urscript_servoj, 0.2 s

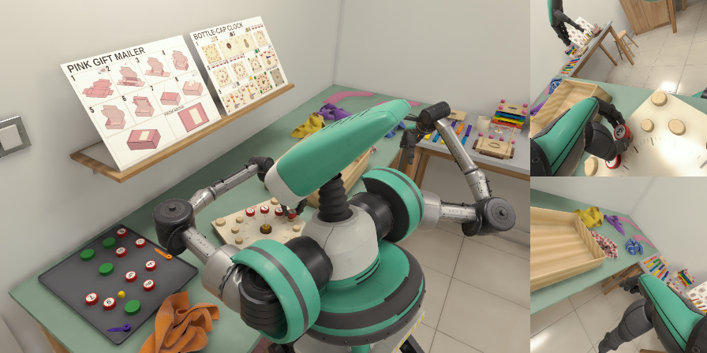R joints 125 138 -67 125 -101 96 -151, 223 -588 206, 1 2 -100, 65 -76 -1, 96, tips 15 -12 123, 21 106 124, 4 106 125, -13 107 122, -28 104 102. L joints 107 9 -88 95 109 -59 -31, 380 -177 73, -1 1 -100, 38 92 0, 22, tips 15 -28 124, 24 -65 125, 6 -66 125, -10 -42 56, -22 -42 51. Torso joints 131. Base. Camera -239 528 824, 61 -57 -55, -68 -73 1
servoj([2.1867, 2.4143, -1.1674, 2.1875, -1.7578, 1.6692, -2.6306]) # right
rq_move(0) # right
set_thumb([0.015, -0.012, 0.123]) # right
set_index([0.021, 0.106, 0.124]) # right
set_middle([0.004, 0.106, 0.125]) # right
set_ring([-0.013, 0.107, 0.122]) # right
set_little([-0.028, 0.104, 0.102]) # right
servoj([1.8698, 0.1579, -1.5442, 1.6592, 1.9098, -1.0327, -0.5449]) # left
rq_move(195) # left
set_thumb([0.015, -0.028, 0.124]) # left
set_index([0.024, -0.065, 0.125]) # left
set_middle([0.006, -0.066, 0.125]) # left
set_ring([-0.010, -0.042, 0.056]) # left
set_little([-0.022, -0.042, 0.051]) # left
set_torso([0.131])
set_base([0.000, 0.000, 0.0000])

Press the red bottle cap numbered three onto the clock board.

servoj([2.1870, 2.4146, -1.1665, 2.1871, -1.7567, 1.6699, -2.6311]) # right
servoj([1.8447, 0.1374, -1.5340, 1.6191, 1.9383, -1.0746, -0.6484]) # left
rq_move(235) # left
set_thumb([0.018, -0.053, 0.116]) # left
set_index([0.021, -0.051, 0.121]) # left
set_middle([0.006, -0.054, 0.121]) # left
set_little([-0.021, -0.042, 0.051]) # left
